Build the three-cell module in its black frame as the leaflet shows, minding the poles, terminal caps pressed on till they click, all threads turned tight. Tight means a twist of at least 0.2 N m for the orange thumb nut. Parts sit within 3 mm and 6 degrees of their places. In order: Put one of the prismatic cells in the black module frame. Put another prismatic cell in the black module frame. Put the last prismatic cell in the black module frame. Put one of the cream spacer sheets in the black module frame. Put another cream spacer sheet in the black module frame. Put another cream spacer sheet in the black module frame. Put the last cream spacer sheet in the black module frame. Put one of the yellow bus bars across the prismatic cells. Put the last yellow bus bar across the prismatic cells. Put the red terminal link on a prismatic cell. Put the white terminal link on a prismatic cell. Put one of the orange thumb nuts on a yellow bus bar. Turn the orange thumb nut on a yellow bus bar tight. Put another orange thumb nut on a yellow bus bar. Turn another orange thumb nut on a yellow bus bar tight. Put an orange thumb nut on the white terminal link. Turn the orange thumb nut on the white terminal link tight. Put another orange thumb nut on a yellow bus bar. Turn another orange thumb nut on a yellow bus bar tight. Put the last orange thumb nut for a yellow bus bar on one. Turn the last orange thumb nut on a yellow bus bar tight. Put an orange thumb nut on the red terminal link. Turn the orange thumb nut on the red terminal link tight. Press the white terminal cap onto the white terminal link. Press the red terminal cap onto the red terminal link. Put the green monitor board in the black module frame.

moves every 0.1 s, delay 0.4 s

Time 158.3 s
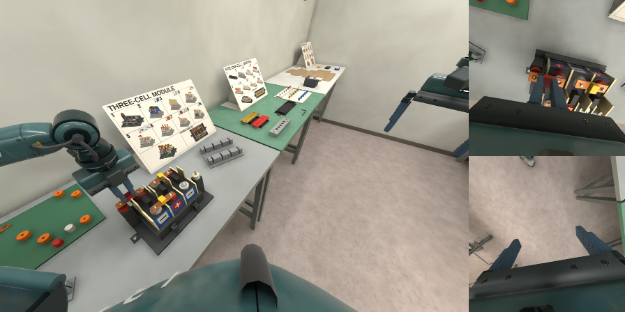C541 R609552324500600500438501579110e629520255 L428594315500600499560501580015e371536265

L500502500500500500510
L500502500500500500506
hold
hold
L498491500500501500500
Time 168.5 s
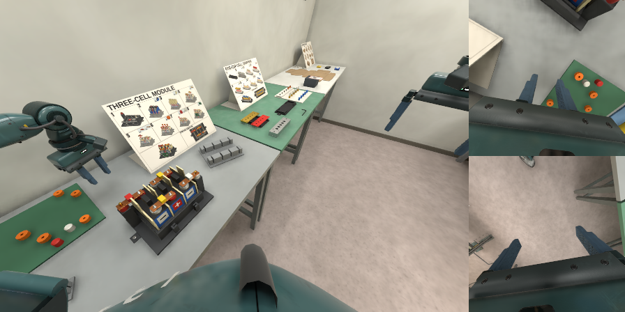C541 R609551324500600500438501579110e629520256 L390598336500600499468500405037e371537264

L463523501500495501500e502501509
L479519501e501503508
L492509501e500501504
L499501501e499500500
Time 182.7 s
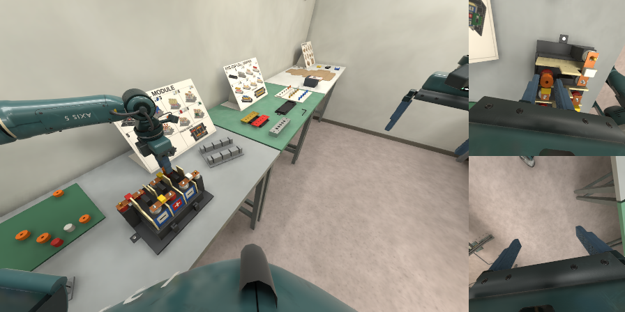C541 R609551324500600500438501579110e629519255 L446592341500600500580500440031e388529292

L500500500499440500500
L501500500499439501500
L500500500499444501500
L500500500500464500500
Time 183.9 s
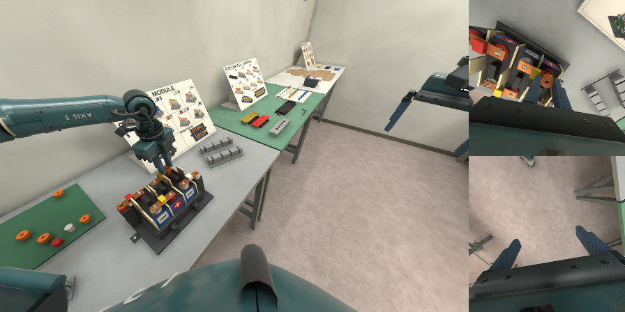C541 R609551324500600500438501579110e629519255 L446592341500600499534501594024e389528293

L500500501501562500500
L500500501501562500500
L500500501501562499500e499501499
L500500501501562499500
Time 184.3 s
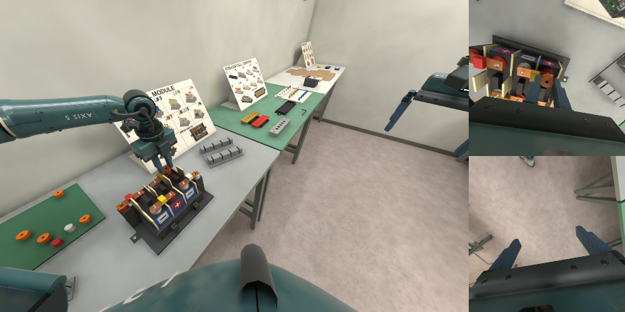C541 R609551324500600500438501579110e629519255 L446593341500600499564501577024e388529293

L500500501501562499500
L500500501501561499500
L501500500501562499500e499500499
L501500500501562499500
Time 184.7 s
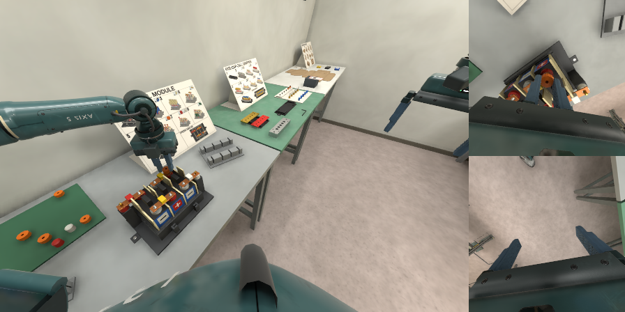C541 R609552324500600500438501579110e629519255 L446593341500600499600500499024e388529293

L501500500501562499500
L500500500501561499500
L500500500501561499500e499501499
L500500500500561500500
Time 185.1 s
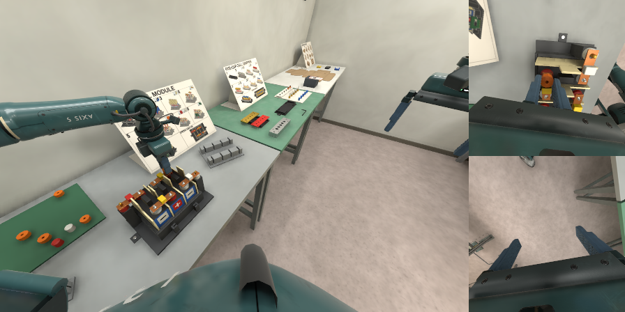C541 R609551324500600500438501579110e629519255 L446593341500600499561500421024e388530293

L500500500501561500500
L500500499501561500500e499501499
L500500499501562500500
L500500500501561500500
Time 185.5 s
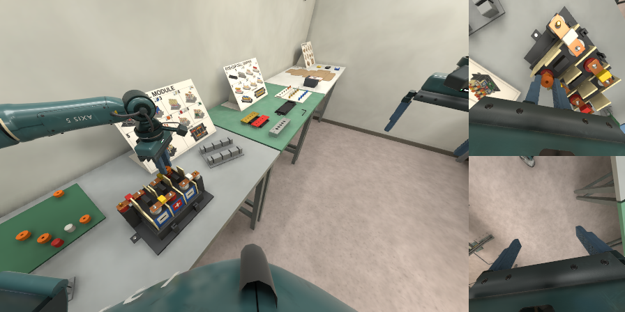C541 R609551324500600500438501579110e629519255 L446593341500600500476500403024e388531292

L500500500500558499500e500500500
L500500500500537499500
L500500500500515500510
L500500500500503500508
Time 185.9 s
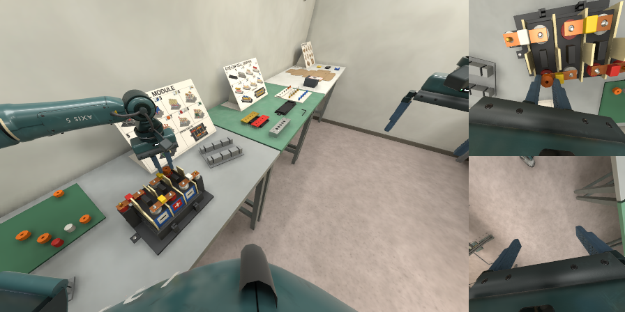C541 R609551324500600500438501579110e629519255 L446593341500600500410500457024e388531292

hold
hold
hold
hold
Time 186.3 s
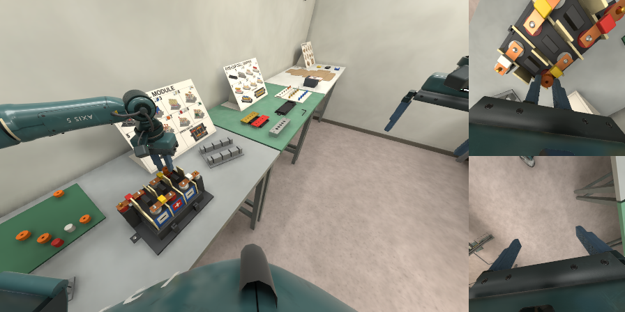C541 R609551324500600500438501579110e629519255 L446593341500600499401500511024e388531293

L500500500500475500500
L500500500500450500500
L500500500500439500500
L500500500499438500500e500498500
L500500500499439500500
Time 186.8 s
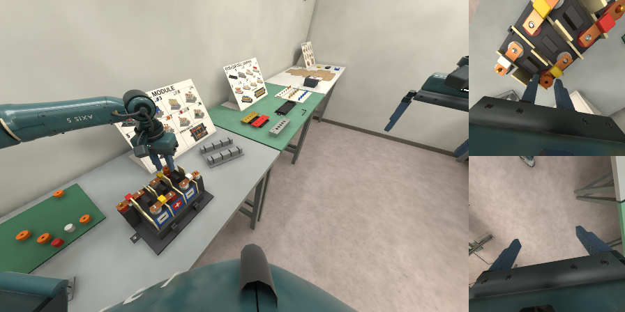C541 R609551324500600500438501579110e629519255 L446593341500600499401500511031e388531293

L501500500499439500500
L501501500499440500500e501496500
L500500500500439500500
L500500500500439500500
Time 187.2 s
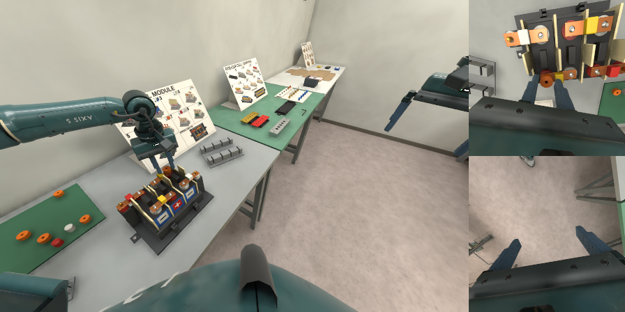C541 R609551324500600500438501579110e629519255 L446593341500600499423500437031e388532292

L500500500499438500500
L500500500499439500500
L501500500499438500500e502495501
L500500500499439501500
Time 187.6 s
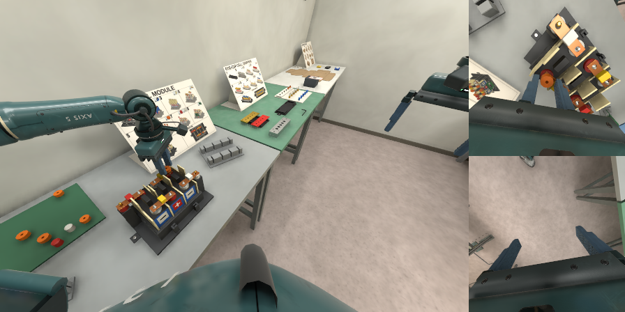C541 R609551324500600500438501579110e629519255 L446592341500600499499499400031e388530292

L500499500499438501500
L500500500500439500500
L500500500500439500500
L500500500499438500500e501495500
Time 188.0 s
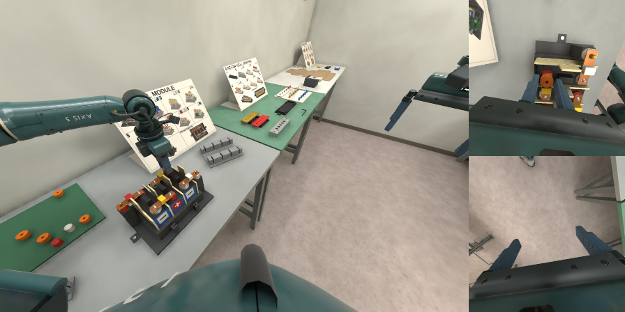C541 R609551324500600500438501579110e629519255 L446592341501600499577499437031e388529292

L500500500499438500500
L500500500499439500500
L500500500499444500500
L500500500499463500500
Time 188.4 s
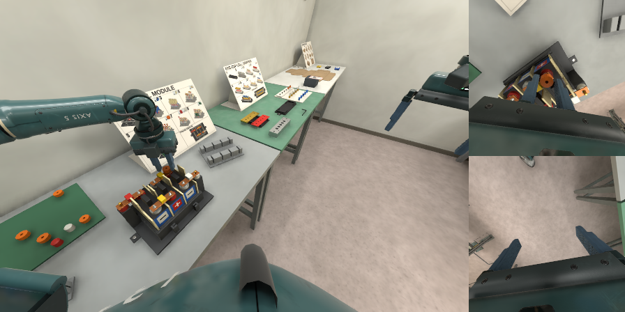C541 R609551324500600500438501579110e629519255 L446592341500600500598500520031e388529292

L501500500500486500486
hold
L500500500
hold
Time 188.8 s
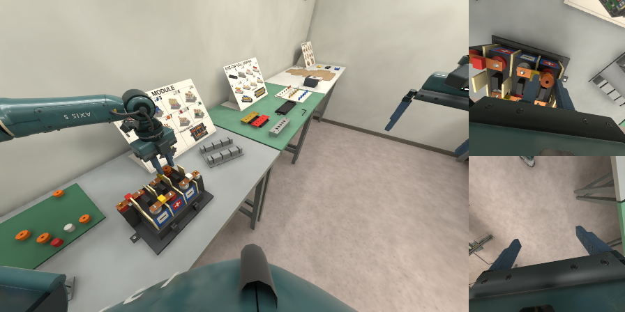C541 R609551324500600500438501579110e629519255 L446592341501600499547500588031e388528292

L500500500500504500500
L500500500500525500500
L500500500501547500490e500499500
L500500500501559500500
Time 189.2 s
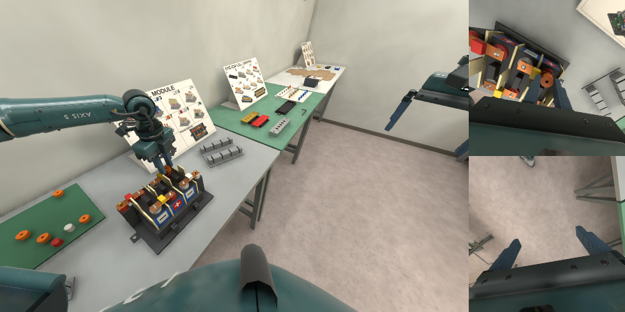C541 R609551324500600500438501579110e629519255 L446592341501600500536500593025e388528292

L500500500501561500500
L500500500501562500500
L500500500501561499500
L500500500501562499500e499500499
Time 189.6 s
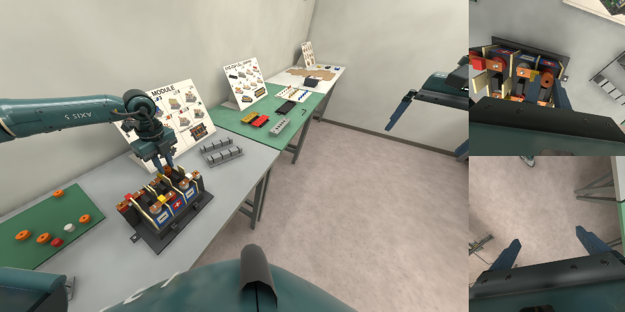C541 R609551324500600500438501579110e629519255 L446592341500600499566500575025e389528293

L500500501501563499500
L500500501501562499500
L500500500501562499500
L501500500501561499500e500501500
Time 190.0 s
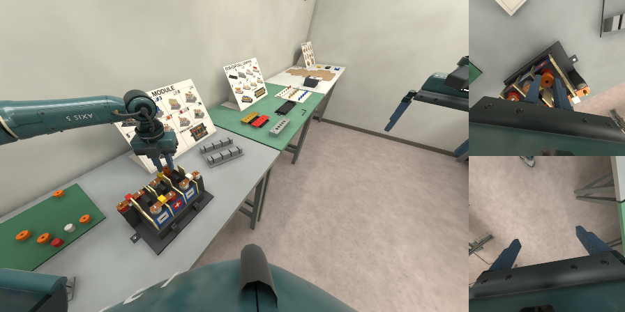C541 R609551324500600500438501579110e629519255 L446593341500600499600500498025e388530293

L501500500500561500500
L501500500501561500500
L501500500501561500500
L500501500501562499500e499501499
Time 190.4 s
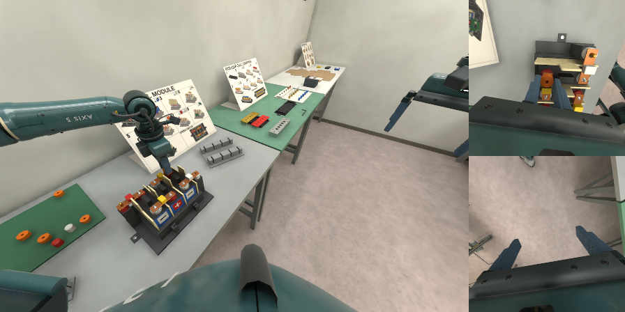C541 R609551324500600500438501579110e629519255 L446593341500600500560500420025e388531292

L500501500501562499500
L500501500501562499500
L500501500501562499500
L500501500501561499500e499501499
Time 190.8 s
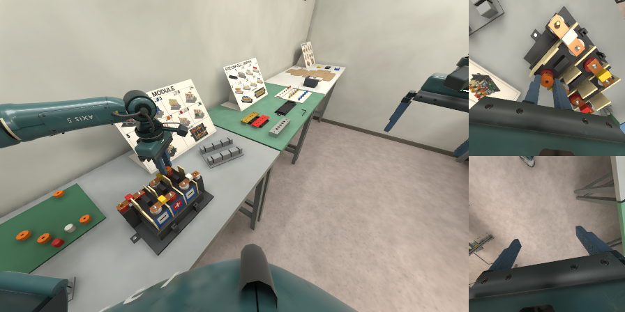C541 R609552324500600500438501579110e629519255 L446593341500600499476499403025e388531293

L500501500501558500500
L500501500500537500500
L499501500500514500510
L499501500500502500507
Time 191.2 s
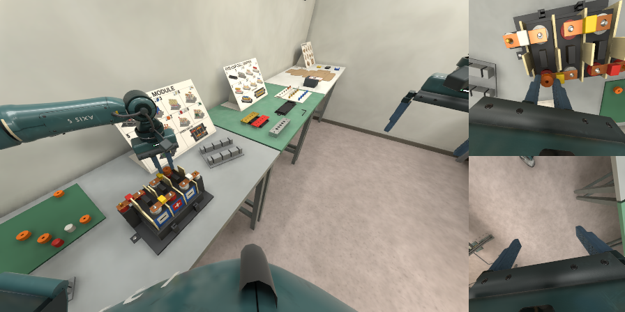C541 R609552324500600500438501579110e629519255 L446593341500600499409500458025e388532293

hold
hold
hold
hold
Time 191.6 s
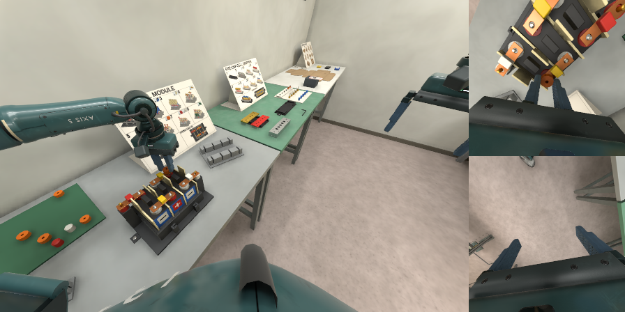C541 R609552324500600500438501579110e629519255 L446593341500600499401500512028e388532293

L500500500500476500500
L501499500500452500500e501496500
L501499500499440500500
L501500498499440500500
L502499496499440499500
